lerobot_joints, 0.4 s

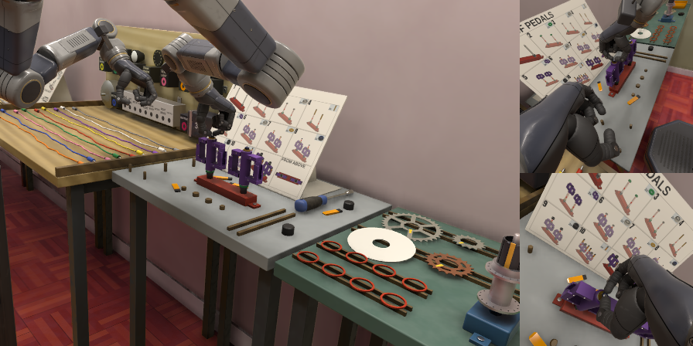R joints 6 52 -88 87 16 -86 86, 465 52 132, 0 0 -100, 100 -8 0, 0, tips 18 35 106, 19 56 108, 7 44 67, -10 42 59, -22 41 54. L joints 74 26 -49 93 68 -108 -39, 369 264 179, -32 -34 -88, -72 69 0, 14, tips 18 -27 106, 17 -67 108, 6 -44 74, -10 -40 66, -21 -39 60. Torso joints 693. Base. Camera -260 -757 390, 72 63 -30, 68 -73 9
{"right_j1.pos": 5.9, "right_j2.pos": 52.5, "right_j3.pos": -88.0, "right_j4.pos": 86.7, "right_j5.pos": 15.6, "right_j6.pos": -86.3, "right_j7.pos": 86.1, "right_grip.pos": 0, "right_thumb_x.pos": 17.7, "right_thumb_y.pos": 35.3, "right_thumb_z.pos": 106.1, "right_index_x.pos": 18.9, "right_index_y.pos": 55.6, "right_index_z.pos": 108.1, "right_middle_x.pos": 6.6, "right_middle_y.pos": 43.7, "right_middle_z.pos": 66.7, "right_ring_x.pos": -10.2, "right_ring_y.pos": 41.6, "right_ring_z.pos": 59.4, "right_little_x.pos": -21.6, "right_little_y.pos": 40.7, "right_little_z.pos": 53.7, "left_j1.pos": 73.8, "left_j2.pos": 26.1, "left_j3.pos": -49.1, "left_j4.pos": 93.1, "left_j5.pos": 68.2, "left_j6.pos": -107.8, "left_j7.pos": -38.5, "left_grip.pos": 14, "left_thumb_x.pos": 17.6, "left_thumb_y.pos": -26.8, "left_thumb_z.pos": 106.4, "left_index_x.pos": 17.2, "left_index_y.pos": -67.3, "left_index_z.pos": 107.7, "left_middle_x.pos": 6.3, "left_middle_y.pos": -43.7, "left_middle_z.pos": 73.7, "left_ring_x.pos": -10.1, "left_ring_y.pos": -40.2, "left_ring_z.pos": 65.7, "left_little_x.pos": -21.1, "left_little_y.pos": -39.2, "left_little_z.pos": 59.9, "t1.pos": 692.9, "forward.pos": 0.0, "left.pos": 0.0, "turn_left.pos": 0.0}

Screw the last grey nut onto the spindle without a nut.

{"right_j1.pos": -16.0, "right_j2.pos": 54.1, "right_j3.pos": -71.1, "right_j4.pos": 64.3, "right_j5.pos": 19.2, "right_j6.pos": -110.1, "right_j7.pos": 121.4, "right_grip.pos": 0, "right_thumb_x.pos": 19.6, "right_thumb_y.pos": 52.1, "right_thumb_z.pos": 96.2, "right_index_x.pos": 21.8, "right_index_y.pos": 39.6, "right_index_z.pos": 98.1, "right_middle_x.pos": 6.6, "right_middle_y.pos": 44.7, "right_middle_z.pos": 65.8, "right_ring_x.pos": -10.3, "right_ring_y.pos": 42.5, "right_ring_z.pos": 58.6, "right_little_x.pos": -20.8, "right_little_y.pos": 41.2, "right_little_z.pos": 53.3, "left_j1.pos": 73.6, "left_j2.pos": 26.3, "left_j3.pos": -49.0, "left_j4.pos": 93.0, "left_j5.pos": 68.3, "left_j6.pos": -107.8, "left_j7.pos": -38.4, "left_grip.pos": 14, "left_thumb_x.pos": 17.5, "left_thumb_y.pos": -26.9, "left_thumb_z.pos": 106.4, "left_index_x.pos": 17.8, "left_index_y.pos": -67.3, "left_index_z.pos": 107.5, "left_middle_x.pos": 6.3, "left_middle_y.pos": -44.1, "left_middle_z.pos": 73.5, "left_ring_x.pos": -10.1, "left_ring_y.pos": -40.3, "left_ring_z.pos": 65.5, "left_little_x.pos": -21.1, "left_little_y.pos": -39.4, "left_little_z.pos": 59.6, "t1.pos": 691.8, "forward.pos": 0.0, "left.pos": 0.1, "turn_left.pos": 0.0}
